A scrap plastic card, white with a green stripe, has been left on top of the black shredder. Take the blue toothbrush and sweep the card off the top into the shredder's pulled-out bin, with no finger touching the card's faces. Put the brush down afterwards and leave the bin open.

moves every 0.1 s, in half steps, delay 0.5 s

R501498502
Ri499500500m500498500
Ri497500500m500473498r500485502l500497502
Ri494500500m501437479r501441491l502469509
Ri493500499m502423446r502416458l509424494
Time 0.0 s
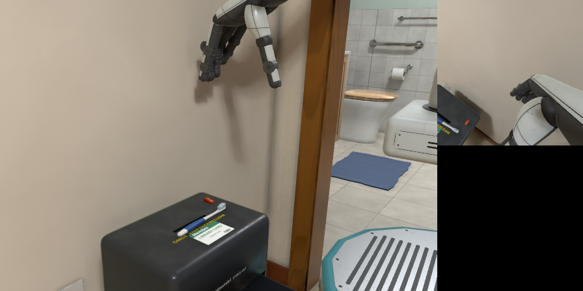C517 R515523450501600500419501558136t521485675i530648677m506649678r482650673l460647646e632405451

Rm503445439r503430424l510414454
Rm502477457r502469435l506446436
Rm501495484r501494470l501486452
Rm500499491r501500497l500501478
Ri500501500m500500493r501500496l501501493
R502502499t500506501i500496500l501501495
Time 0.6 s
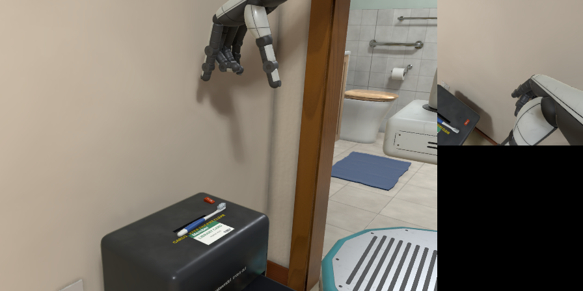C517 R515523450501600500419501558100t521484675i522644678m508567628r484562630l468569638e632405451

R501506497t500511501i500490500
R498512492t500513501i500488500
R497518486t500513500i500489499
R496528482t500512500i500488500
R495536476t499512500i499488500
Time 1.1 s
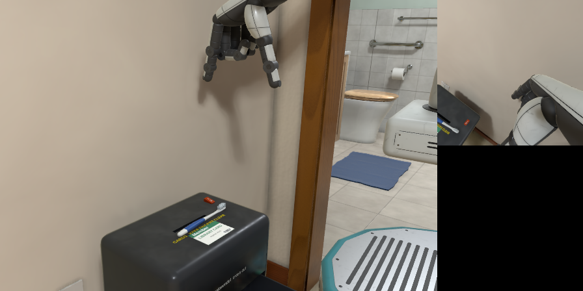C517 R515523450501600500419501558097t521484675i522643678m509562606r486557597l470555587e632405451

R492544470t500513500i500494500
R491548467t500511500i500495500
R490554465t500502500i500495500
R492554464t501513500i501482499m500500497r500501497l500500497
R492556464t500499500i500499500m500500501r499500500l500499500
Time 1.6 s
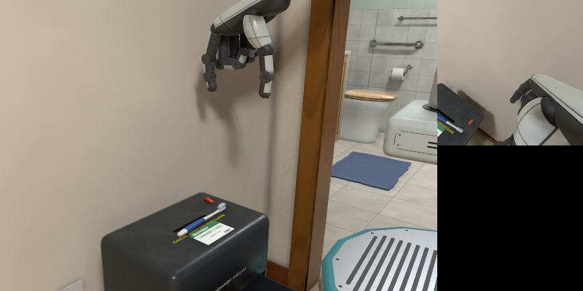C517 R514530445501600500419501558064t521507677i522622678m509562605r486557594l470556585e626406449

R491554467t501514499i501490499m500500498r500500498l501500499
R492554470t499496500i499508501m500500502r500500501l501500502
R493554472i499505500r500500501
R494556474l500500501
R493556477
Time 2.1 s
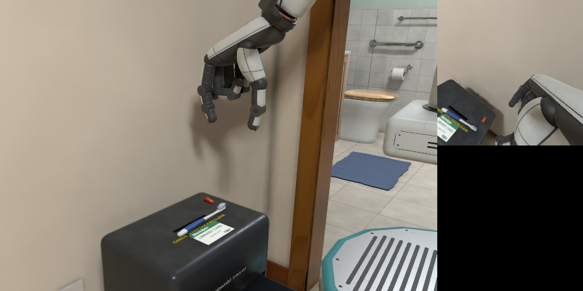C517 R511544436501600501419501558042t522521677i522607678m509562604r486557592l469556583e612409444

R494556478
R495556480499500503500
R497554484
R498550487
R497542490
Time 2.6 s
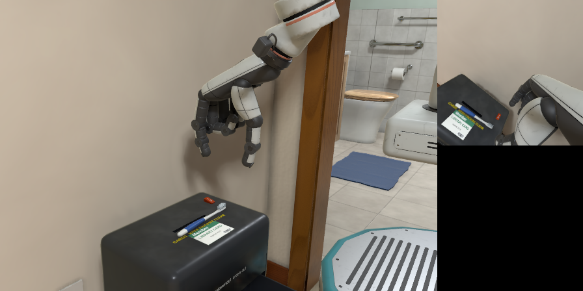C517 R509558429501600501419500558049t521518677i521615678m509562606r486557594l470556585e601414438

R498532492
R500522496
R501514497
hold
R500500500
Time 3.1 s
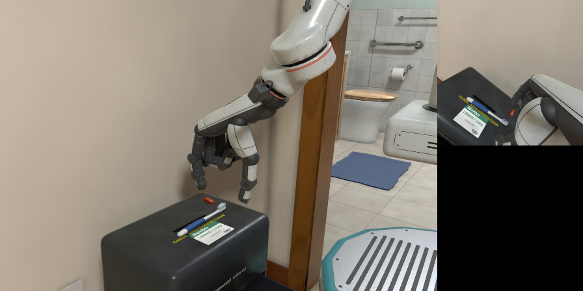C517 R507574424500600500419500559050t521517677i521615678m509562606r486557594l470556585e589422432

hold
hold
hold
hold
R503498501
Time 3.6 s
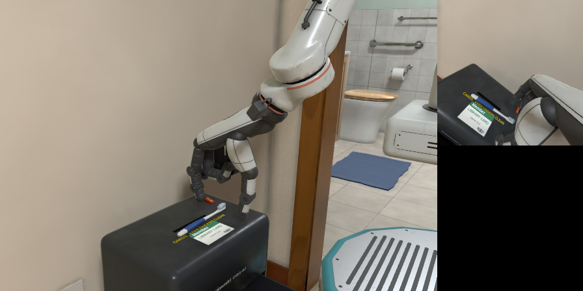C517 R507579423500600500419500558050t521517677i521615678m509562606r486557594l470556585e585425429

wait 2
Rt500501500i500499500
R498500501t501506495i500494493
R496502502t501511486i501488482
R495504503t501511481i502488480
R493506503500502500500t500504490i502490487
R489512505t501503491i502490496
R488516503t502508495i501491499
R490518503t502512495
R496516502
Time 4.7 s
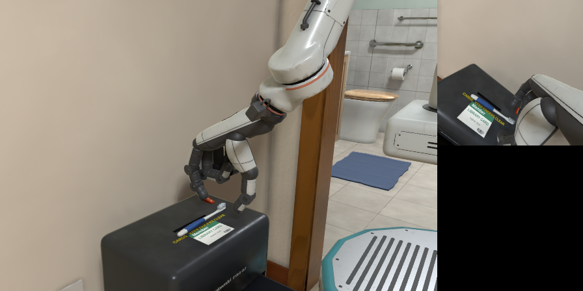C517 R506579423500600500419500558032t522529664i522602661m509562606r486557594l470556585e584426429

R501514502t499497501i500497499m500500499r500500499
R501510502t500503497i502490496m500500496r500501496l500500497
R500508500t500502500i500499500m500501500r500501500l501500500
R500506500t501506498i500497499m500501500r499500500l501500500
R500508500t501501501i499505502m500500503r500499502l500500502
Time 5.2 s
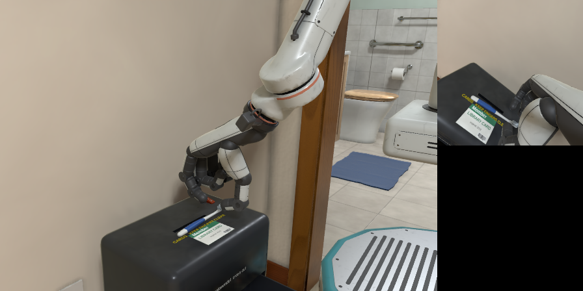C517 R503584424500600500419500559015t524540655i524592657m509562605r486557594l470556585e580429428

R501508502
R503506501t500499501r500500501
R503504501
R500504500
R500504500
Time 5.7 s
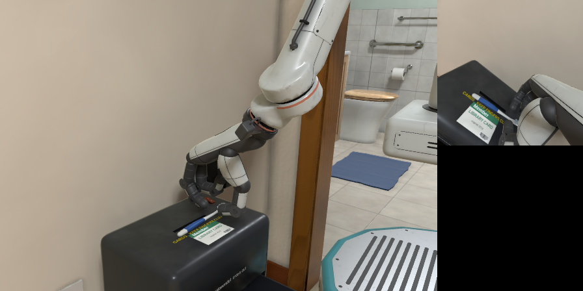C517 R503586424500600500419500559011t524543654i525588655m509562604r486557593l470556584e579431428

R502504499
hold
hold
R503502501t500501500
R503500501t500504499i500498500m500500499r500500499l501500499
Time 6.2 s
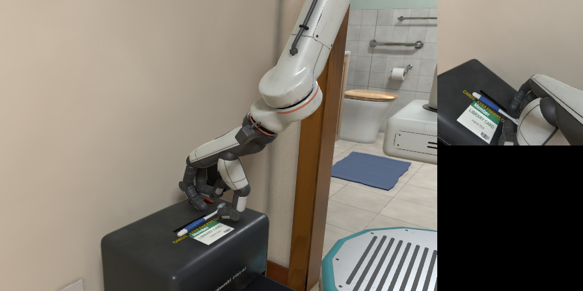C517 R503588424500600500419499559012t524542654i525590656m509561606r486557594l469556585e578432427

Rt501507498i501496499m500500496r500500496l501500496
Rt501508498i501494498m500499495r500500496l501501496
Ri501495498m500500495r500500496l501501496
R500498500t500504499i500496499m500500495r500500496l501501496
Ri500497500m500500495r500501496
Rt499496502i499502503m500501507r500500505l500499505
Rt499500503i500499503r500500507
Rt499502502i500498502
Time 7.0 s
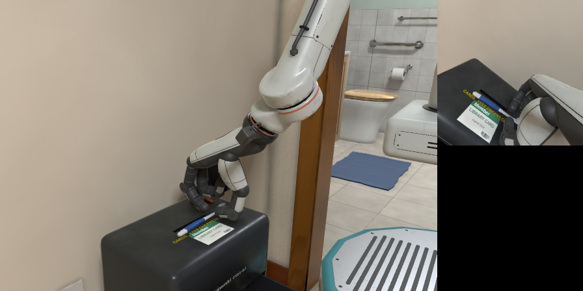C517 R504588424500600500419500559002t525550653i526586654m509561601r486557590l470556581e577432427

Rt500504501i500497501
Rt500505500i500496501
Rt500504500i500496501
Rt500504500i500496501
Rt500504500i500495500
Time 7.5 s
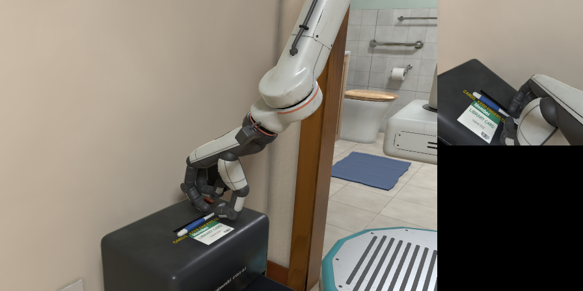C517 R503588424500600500419500559000t524551655i526583656m509562605r486557593l470556584e578432427

Rt500499500i500499500
R500498500t501502498i501497498m500500498r500500498l500500499
Rt501505497i501495497m500499495r500500496l501500496
Rr500500496
R503500501i501494497m500500495r500500496l501501496
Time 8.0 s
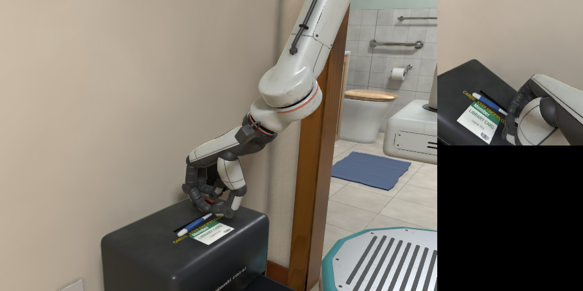C517 R503588424500600500419500559000t524557655i526578657m509562605r486557594l470556585e578432427

Rt500507497m500500495r500500496l501501496
R504498503i501493496r500500496
R509500509500502500500t500508496m500500496r500501496l500501497
R517502516500504500500t501509496i502492496m500500496r500501496l500501497
R525500524500504500500t501509495i502491496m500501496l500501497
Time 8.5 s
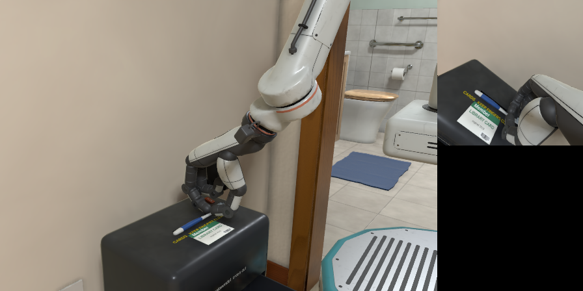C517 R503588424500600500419500559000t525557654i526577656m509561601r486557590l470556581e578432427

R532500529500506500500m500501497r499501498
R533500531500506500500m500502498r499502498l500501498
R529502528500506500500
R525502524
R519500517499504498500t500506497i500494497
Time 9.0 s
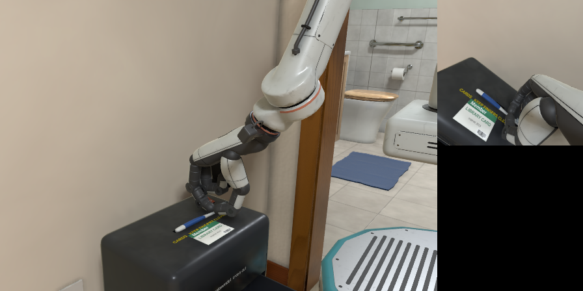C517 R506588427500600500421500561000t525557655i527577656m509562593r486558583l470558575e578431429

R511498508t500501499i500499499
R504496503t500499500i500501500r500499500l500500501
R500496500t500498500i500502500
Rt500498500i500503500
R500498500t500496500i500504500m500499502r500500502l501499501
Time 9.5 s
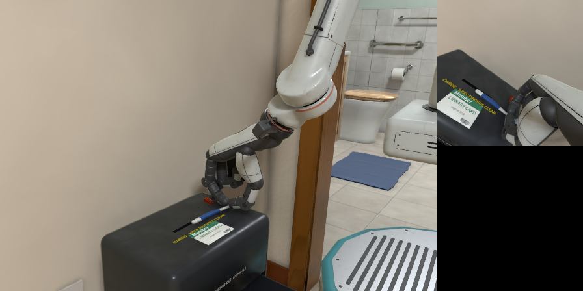C517 R513588434500600500424500565000t525557655i527577656m509564591r486559581l469559573e580428431

Rt500494500i499506500m500499507r500498504l501497504
Rm500500508r500499508l500499503
Rm499500508l501497505
Rm499500503r500500506l501498504
Rm500500503l501498504
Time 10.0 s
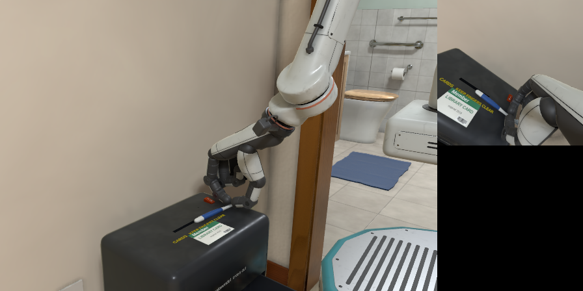C517 R513587434500600500424500565000t525554655i527580656m509564592r486558582l469559574e580428431

Rm500500503r500500503
Rr500500502l501500502
Rt500499500i500501500m500500503l501501502
R496496495
R488494488500502500500t499498500i499502500m500499502l500501502
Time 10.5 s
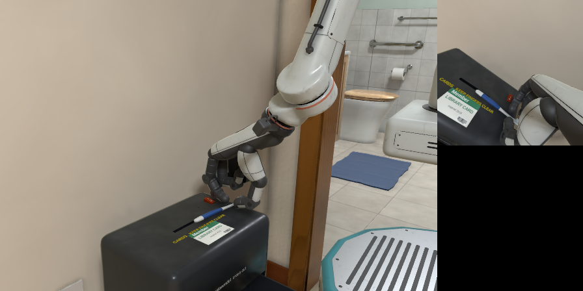C517 R513587434500600500424500565003t525549655i526585656m509563601r486557591l470555581e580428431

R476492478500508500500t499497500i499502500
R466494472501512502500t500498500
R465498470500510500500t500496500i499504500
R471504472500506500500
R481508483t500497500i500502500
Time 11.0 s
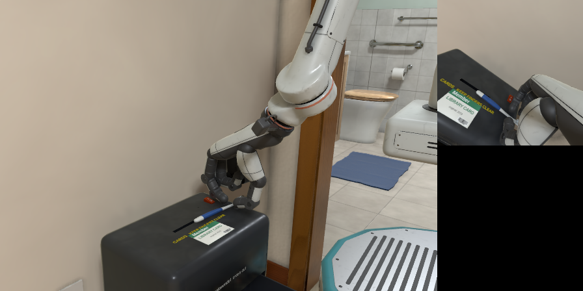C517 R512587433500600500424500565005t525548655i525586657m509562605r486557594l470555584e580428431

R492512493
hold
R503504501
Ri499501501
Ri499502501
